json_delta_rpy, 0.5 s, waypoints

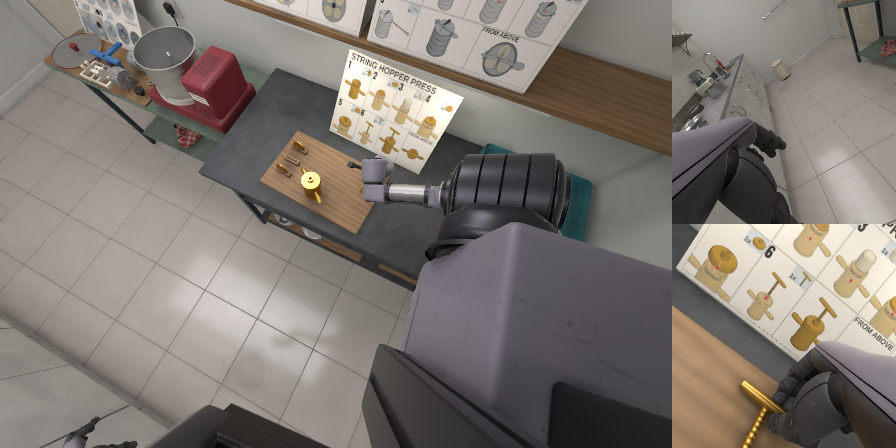R 203 -557 27, 1 3 -100, -17 -98 -3, 8, tips 15 33 124, 21 57 125, 5 56 125, -11 40 63, -27 38 57. L 593 424 151, 0 0 -100, -100 0 0, 96, tips 15 12 123, 26 -105 124, 5 -106 125, -16 -106 122, -40 -102 103. Base. Camera 178 -49 892, 11 -29 -95, -94 -34 0

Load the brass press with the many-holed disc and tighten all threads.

{"right": {"position": {"x": 31.0, "y": 23.1, "z": 55.9}, "rotation": {"roll": -14.6, "pitch": -4.2, "yaw": 8.1}, "grip": 0.00, "thumb": {"thumb_x": 2.0, "thumb_y": 17.1, "thumb_z": -5.9}, "index": {"index_x": -1.1, "index_y": -8.7, "index_z": -3.2}, "middle": {"middle_x": 0.0, "middle_y": -8.0, "middle_z": -3.9}, "ring": {"ring_x": -0.1, "ring_y": 1.0, "ring_z": -5.6}, "little": {"little_x": 0.0, "little_y": 1.0, "little_z": -3.9}}, "left": {"position": {"x": -0.4, "y": 0.2, "z": 0.7}}, "base": {"forward": 0.0, "left": -0.3, "turn_left": 0.0}}
